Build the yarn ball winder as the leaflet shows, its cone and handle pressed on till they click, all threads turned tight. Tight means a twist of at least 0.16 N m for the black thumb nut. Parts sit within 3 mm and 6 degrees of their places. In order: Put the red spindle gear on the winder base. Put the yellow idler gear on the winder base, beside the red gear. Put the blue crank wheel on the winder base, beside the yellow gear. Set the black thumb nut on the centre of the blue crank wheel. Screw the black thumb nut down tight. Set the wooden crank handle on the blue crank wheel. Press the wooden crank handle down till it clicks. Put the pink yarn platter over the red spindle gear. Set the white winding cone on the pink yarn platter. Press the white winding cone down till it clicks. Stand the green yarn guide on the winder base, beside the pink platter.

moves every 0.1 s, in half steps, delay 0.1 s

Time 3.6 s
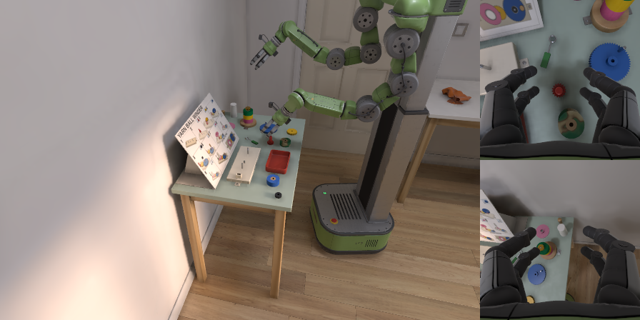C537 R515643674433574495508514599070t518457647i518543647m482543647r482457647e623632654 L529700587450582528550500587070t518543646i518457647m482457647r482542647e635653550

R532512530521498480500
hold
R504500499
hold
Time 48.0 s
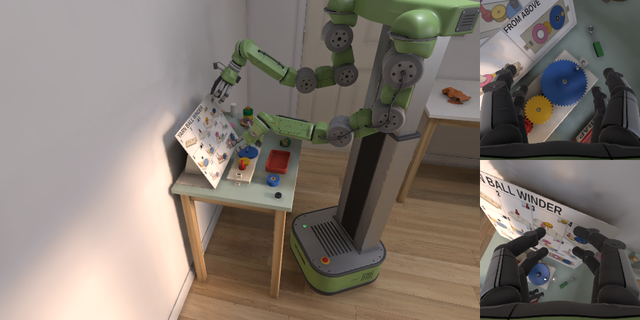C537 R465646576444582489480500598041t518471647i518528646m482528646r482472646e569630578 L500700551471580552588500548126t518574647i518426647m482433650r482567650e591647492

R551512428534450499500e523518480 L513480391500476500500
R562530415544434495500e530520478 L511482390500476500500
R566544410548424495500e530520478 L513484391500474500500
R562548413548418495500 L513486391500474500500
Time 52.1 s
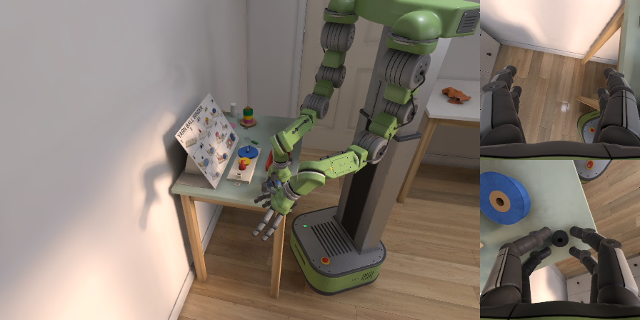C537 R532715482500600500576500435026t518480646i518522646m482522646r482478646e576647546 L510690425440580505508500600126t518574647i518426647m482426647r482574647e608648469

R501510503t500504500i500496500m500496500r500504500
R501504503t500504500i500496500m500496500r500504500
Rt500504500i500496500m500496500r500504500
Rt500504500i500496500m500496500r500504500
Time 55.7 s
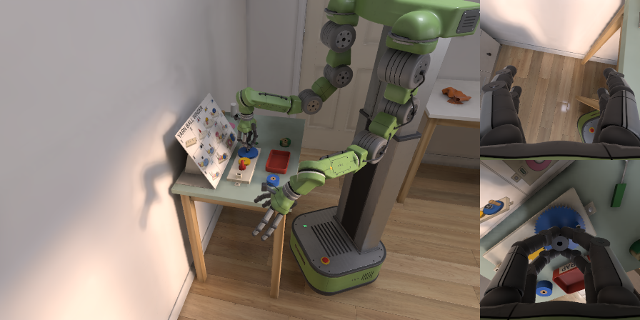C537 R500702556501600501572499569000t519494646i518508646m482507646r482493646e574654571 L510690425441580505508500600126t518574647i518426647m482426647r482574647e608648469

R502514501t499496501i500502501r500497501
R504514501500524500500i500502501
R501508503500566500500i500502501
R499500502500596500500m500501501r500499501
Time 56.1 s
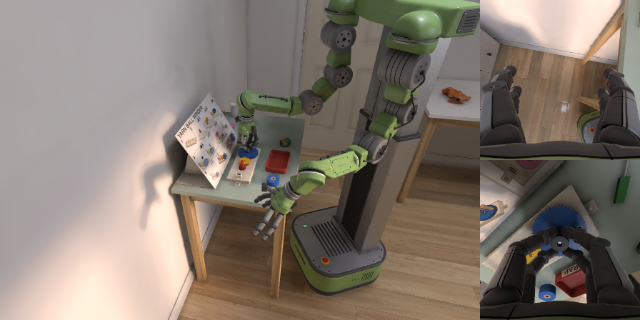C537 R501706556501600500580499560005t518489647i518510647m482511647r482490646e575654572 L510690425440580505508500600126t518574647i518426647m482426647r482574647e608648469

R499498502500608500500t500501500i500501500
R501498503500610500500i500499500m500499500
R501500503502608501500
R501500503502608501500
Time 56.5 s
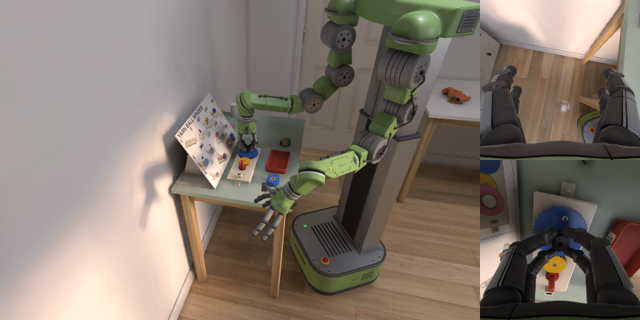C537 R501706556501600500599499486005t518489647i518511647m482512647r482490647e575652572 L510690425440580505508500600126t518574647i518426647m482426647r482574647e608648469

R501498503500608500500i500499499m500497499
R502500501500608500500
R502500501500608500500m500497499
R502498501502608501500m500497499
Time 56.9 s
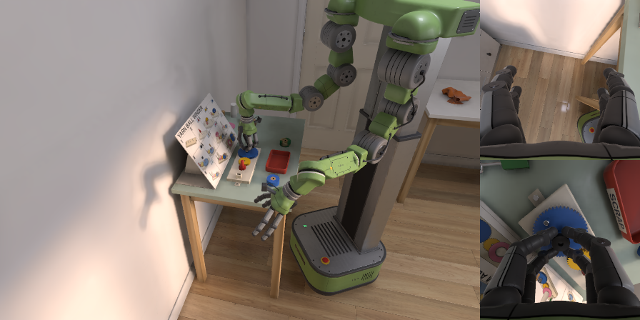C537 R501706556501600500560500420005t518490647i518510647m482511647r482490647e576649572 L510690425440580505508500600126t518574647i518426647m482426647r482574647e608648469

R499498502500608500500
R499498502500608500500m500497499e498492499
R499498502500608500500
R500498500502608501500i500498500r500500499
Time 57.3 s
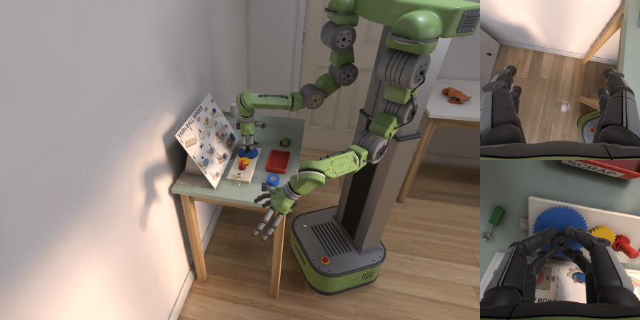C537 R501706557501600500486500401005t518490647i518510647m482510647r482489647e576647572 L510690425440580505508500600126t518574647i518426647m482426647r482574647e608648469

R499498502502610501500
R499498502500608500500
R499498502499608502500t500501499r500501500
R501498503501608503500
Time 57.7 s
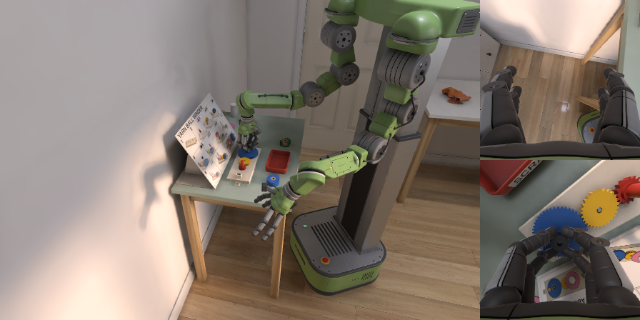C537 R501706556501600500420501441004t518489647i518509647m482509647r482489646e576644572 L510690425440580505508500600126t518574647i518426647m482426647r482574647e608648469

R501498503500608500500t500502499i500500499r500502500e498492499
R501500503500608500500
R499500502500608500500
R501498503500608500500
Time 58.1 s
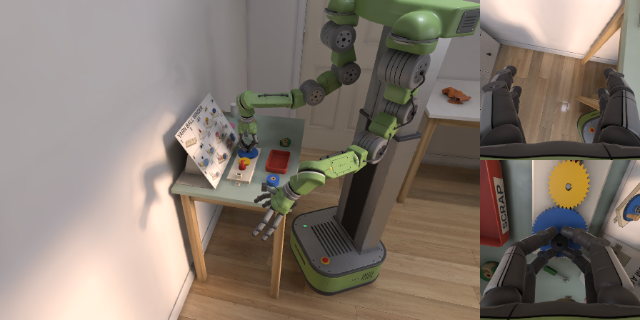C537 R501706556501600500401501516004t518489646i518509646m482509646r482489647e576642572 L510690425440580505508500600126t518574647i518426647m482426647r482574647e608648469

R501498503500608500500i500501500m500500499r500502499
R501498503502610501500
R501498503502610501500t500502500i500501501r500503499
R499498502500608500500e498490499
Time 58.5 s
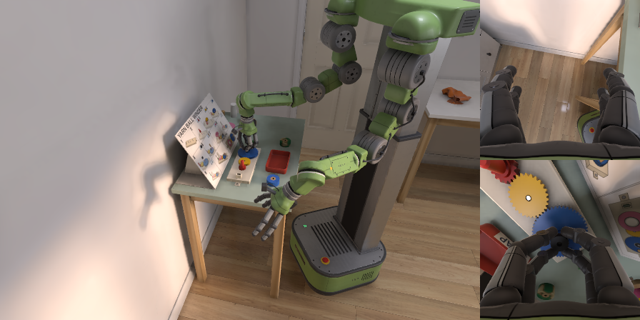C537 R501706556501600500442500581004t518490646i518509646m482509646r482489647e576639572 L510690425440580505508500600126t518574647i518426647m482426647r482574647e608648469

R501498503500608500500m500500501
R501498503502608501500
R499500502502608501500
R499500502500584500500i500501500r500503499
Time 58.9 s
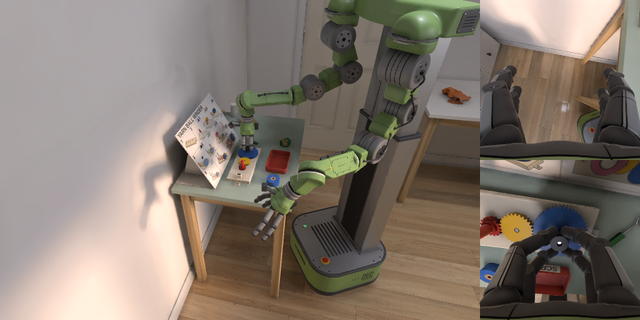C537 R501706556501600500517500599003t518490647i518509647m482510647r482489647e576636572 L510690425440580505508500600126t518574647i518426647m482426647r482574647e608648469

R499498502499542502500
Rt500501499i500501500r500503499
hold
R499498502500500500500
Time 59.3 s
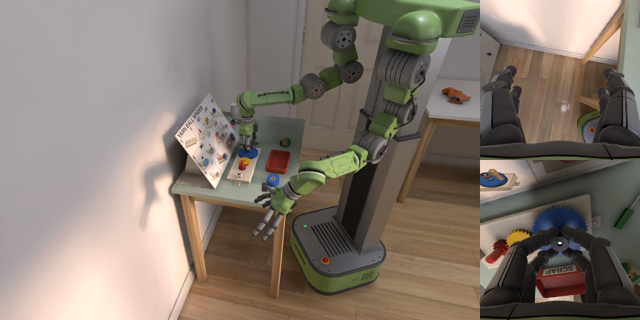C537 R501706556500600500544500590003t518491646i518510646m482510647r482490647e576634572 L510690425440580505508500600126t518574647i518426647m482426647r482574647e608648469

hold
hold
Rt500494500i500507501m500506500r500497499
R501496503t500490500i500511500m500510499r500493499
R499494502t500491500i500511500m500511499r500492499
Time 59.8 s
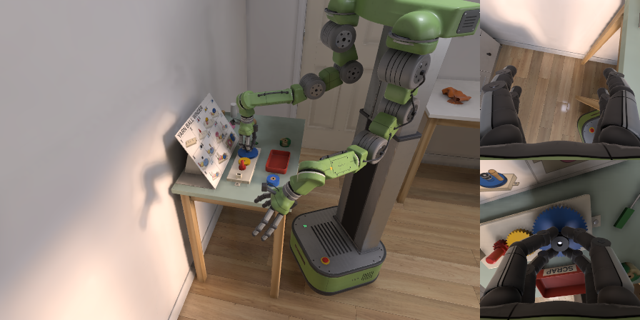C537 R501706556501600500545500590004t518491646i518510646m482510647r482490647e575634572 L510690425440580505508500600126t518574647i518426647m482426647r482574647e608648469

R499492502500492500500t500496501i500504500m500505500r500492500
R502492501500454500500i500499500
R502492501500414500500t500501500m500499501r500499501e502516501 Le498498499
R502496501500394500500
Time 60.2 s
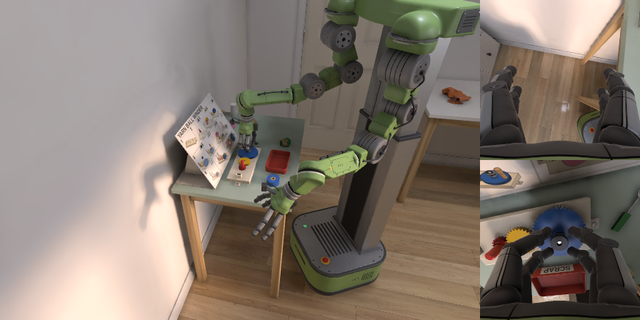C537 R500705557500600500532500595022t518481647i518520647m482520646r482481646e576634572 L510690425441580505508500600126t518574647i518426647m482426647r482574647e608648469

R502498501498390499500m500499500
R502498501498390499500r500501500
R502500501500390500500
R502500501500390500500
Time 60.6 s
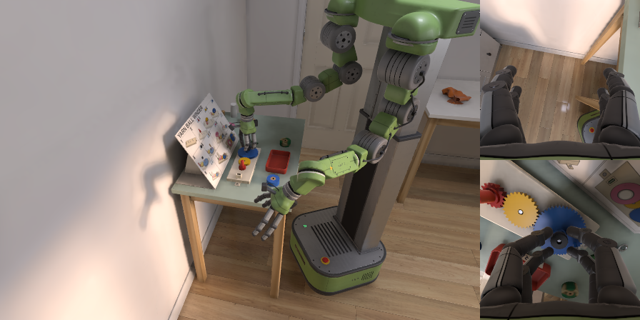C537 R501704557501600500456500590020t518482646i518518647m482519647r482481647e576638572 L510690425441580505508500600126t518574647i518426647m482426647r482574647e608648469

R502500501500390500500
R502500501498390499500
R502498501498390499500
R501498503500392500500
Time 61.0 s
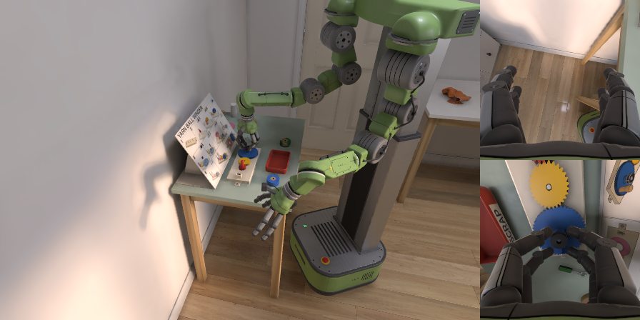C537 R501704556501600500405501530020t518482646i518518647m482519647r482481647e576640572 L510690425440580505508500600126t518574647i518426647m482426647r482574647e608648469

R502500501500392500500
R502498501498390499500
R502498501498390499500
R502498501500390500500
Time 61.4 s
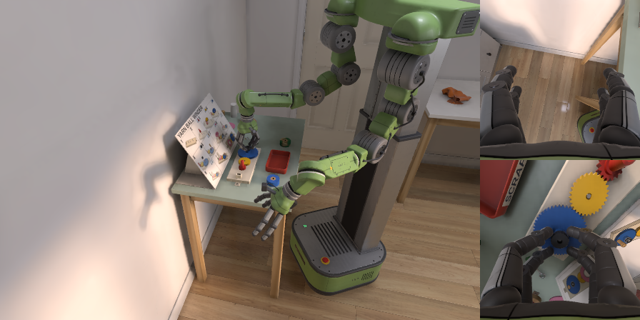C537 R501704556501600500412501452020t518482646i518518647m482519647r482481647e576643572 L510690425440580505508500600126t518574647i518426647m482426647r482574647e608648469

R502500501500390500500
R502500501500390500500
R501500503498390499500
R500498500498390499500
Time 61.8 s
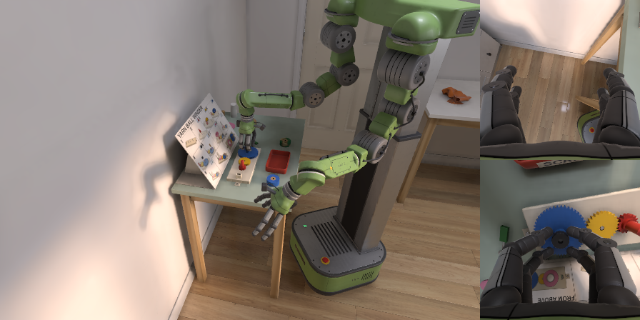C537 R501704557501600500464501407020t518482646i518518647m482519647r482481647e576645572 L510690425440580505508500600126t518574647i518426647m482426647r482574647e608648469

R502498501499392502500
R502498501499392502500
R502500501500390500500
R502498501500390500500
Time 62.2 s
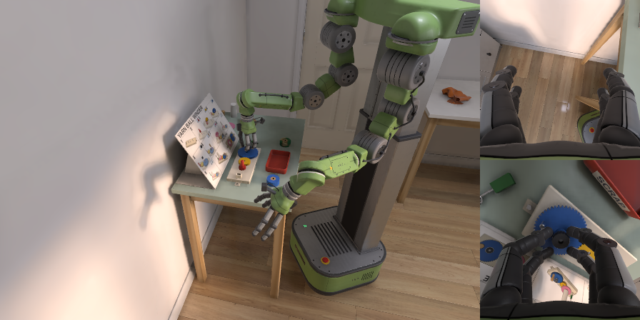C537 R501704557500600500550500414020t518482646i518518647m482519647r482481647e576648572 L510690425441580505508500600126t518574647i518426647m482426647r482574647e608648469

R502500501500390500500
R501500503500390500500
R502498501500398500500
R502498501500436500500
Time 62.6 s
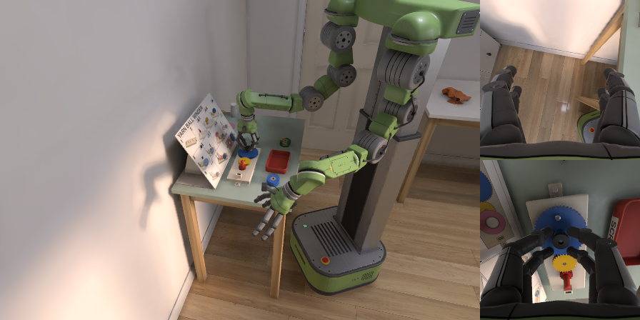C537 R501704557500600500597500477020t518482646i518518647m482519647r482481647e576650572 L510690425440580505508500600126t518574647i518426647m482426647r482574647e608648469

R502498501500474500500
hold
hold
hold
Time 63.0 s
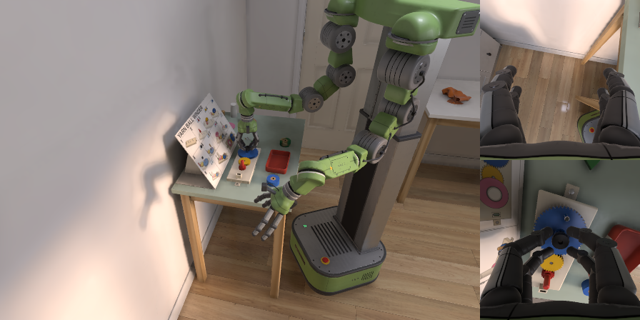C537 R501704557501600500600499506020t518482646i518518647m482519647r482481647e575651572 L510690425440580505508500600126t518574647i518426647m482426647r482574647e608648469

hold
R502500501
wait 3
R502506501t500505500i500495500m500495500r500505500
R502510501
R502508501t500505500i500495500m500495500r500505500
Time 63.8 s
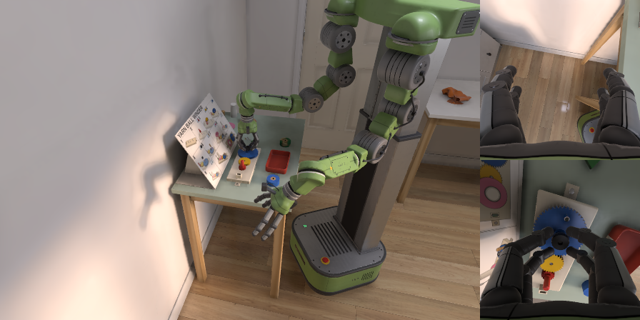C537 R501705556501600500600499506015t518485646i518516647m482516647r482484647e575651572 L510690425440580505508500600126t518574647i518426647m482426647r482574647e608648469

Rt500504500i500495500m500495500r500505500
Rt500508497i500487495m500487495r500513495
R502498501500508500500t500519490i500472485m500472485r500528485
R502498501500546500500t500520489i500471482m500470482r500530482
